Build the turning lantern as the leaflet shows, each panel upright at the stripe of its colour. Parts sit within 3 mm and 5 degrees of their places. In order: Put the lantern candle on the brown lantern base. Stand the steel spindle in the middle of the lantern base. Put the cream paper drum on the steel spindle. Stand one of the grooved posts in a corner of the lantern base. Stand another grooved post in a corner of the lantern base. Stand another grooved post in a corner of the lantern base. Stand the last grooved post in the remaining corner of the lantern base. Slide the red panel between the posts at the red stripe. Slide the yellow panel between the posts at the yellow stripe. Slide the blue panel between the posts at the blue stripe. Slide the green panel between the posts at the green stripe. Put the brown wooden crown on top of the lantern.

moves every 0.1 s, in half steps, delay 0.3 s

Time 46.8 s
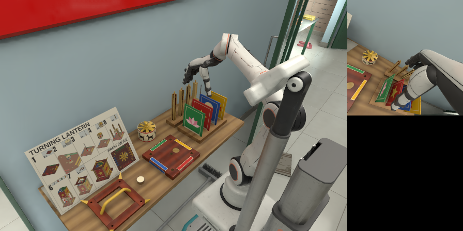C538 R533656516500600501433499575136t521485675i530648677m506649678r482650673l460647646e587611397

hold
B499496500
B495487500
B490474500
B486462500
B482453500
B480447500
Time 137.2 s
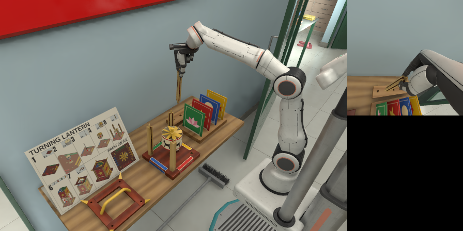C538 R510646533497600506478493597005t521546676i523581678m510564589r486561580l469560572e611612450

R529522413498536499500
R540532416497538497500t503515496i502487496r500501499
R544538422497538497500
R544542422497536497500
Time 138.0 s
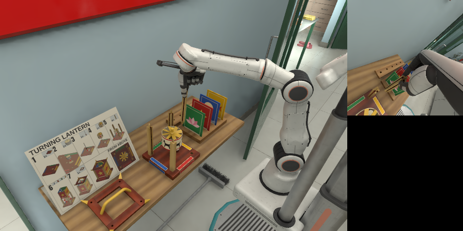C538 R521658494500600506537495593005t522546676i522582678m510564589r486561579l469560572e615611441

R528548419497536497500
R523546429495532496500
R516544442495528496500
R511538462497520497500
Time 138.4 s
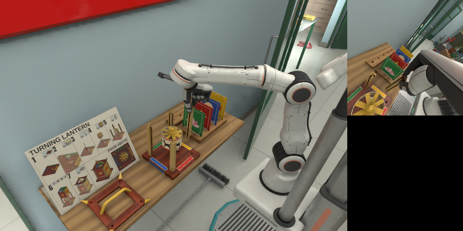C538 R527667479501600506559495581005t522546676i522582678m510564589r486561579l469560572e614611438

R509532480497510497500
R506520494
hold
hold
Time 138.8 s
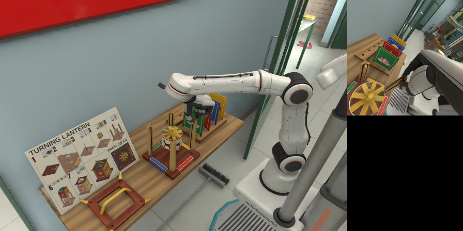C538 R529675469503600504570495571005t522546676i522582678m510564589r486561579l469560572e611611438

hold
hold
hold
hold
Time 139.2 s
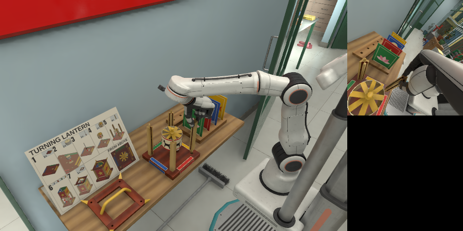C538 R529676469503600503570495571005t522546676i522582678m510564589r486561579l469560572e611611438

R501500503
hold
hold
hold
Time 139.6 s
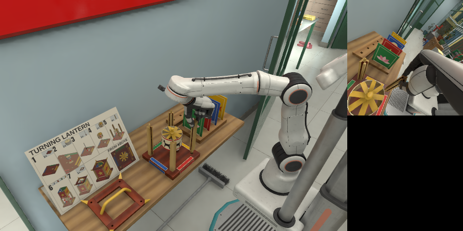C538 R529676469503600503570495571005t522546676i522582678m510564589r486561579l469560572e611611438

R504500499
R506504500500496500500
R504506499
R503508499500498500500
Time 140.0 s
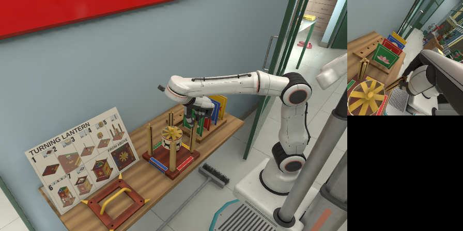C538 R529677469503600503570495571005t522546676i522582678m510564589r486561579l469560572e611611438

R502512501500498500500
R504516501
R504516501
R502516501
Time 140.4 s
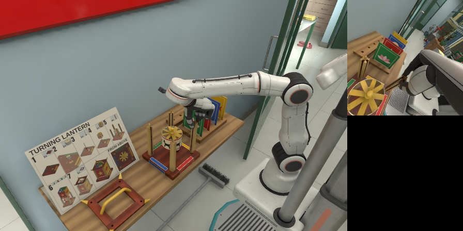C538 R529679469504600503568495573005t522546676i522582678m510564589r486561579l469560572e611611438

R502514501
R502512501
R502506501
hold
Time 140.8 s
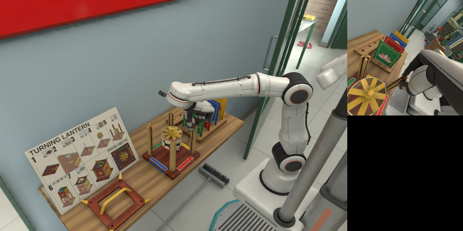C538 R530683469504600503568495573005t522546676i522582678m510564589r486561579l469560572e611611438

hold
Rt500507498i501493498
Rt499500500i500499500
Rt500499500i500501500
Rt501499500i500502500
Rt501498500i500502500
Rt500498500i499503500
Rt500492500i499511499m500499506r500497504l501497503
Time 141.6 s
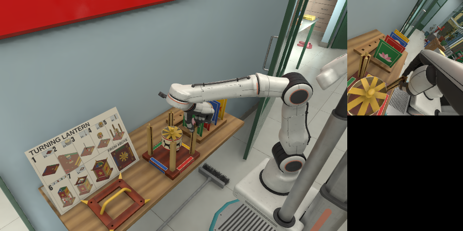C538 R529684469503600503568495573008t521544677i522583679m510564589r486561579l469560572e611611438

Rt500491500i499513499r500496505l500498503
Rt500494500m499499511r500497509l501497508
Ri500504500m499499508r500499506l501499505
Rm499501506
